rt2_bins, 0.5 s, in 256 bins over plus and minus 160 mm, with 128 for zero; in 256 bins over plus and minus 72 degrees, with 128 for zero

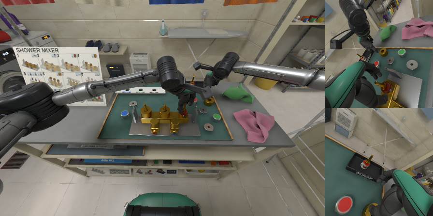R 637 -238 76, 1 -1 -100, 97 -22 1, 60, tips 15 9 124, 23 84 125, 6 84 125, -10 40 66, -22 39 60. L 469 -91 114, -1 -1 -100, -77 63 0, 47, tips 15 -16 125, 24 -78 125, 6 -79 126, -10 -42 63, -22 -40 57. Base. Head 1 39. Camera 151 1 450, 68 1 -74, 1 -100 0

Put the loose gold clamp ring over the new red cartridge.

0 101 116 118 128 128 141 95 128 128 128 128 128 128 128 128 128 128 128 128 128 128 128 179 180 148 129 128 148 65 128 134 128 128 122 128 128 122 128 128 129 130 128 128 129 128 128 128 128 128
